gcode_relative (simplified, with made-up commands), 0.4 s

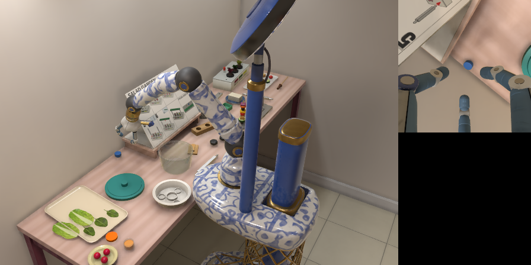R 614 41 1023, 40 -20 -89, -4 97 -24, 55, tips 0 -36 147, 31 18 146, -31 18 147. Base. Camera -514 1204 2074, 45 -71 -55, -85 -53 0

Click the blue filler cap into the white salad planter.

G91 G1 X60.1 Y11.4 Z-72.1 A-9.5 B15.9 C15.3 S55.3
